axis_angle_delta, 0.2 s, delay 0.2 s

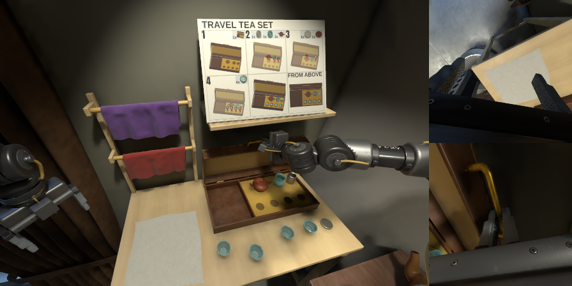R 618 -362 300, 94 -2 -34, 34 -1 94, 9. L 447 318 262, 0 0 -100, 75 -66 0, 110. Base. Head -14 35. Camera 135 -22 680, 79 -20 -58, -25 -97 0

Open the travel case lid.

right position: 3.4 -0.1 0.3; rotation: -0.04 -1.00 0.04 5.5; gripper: 0.8
left position: 0.0 0.0 0.0; rotation: 0.98 -0.15 -0.10 0.2
base: 0.0 0.0 0.0
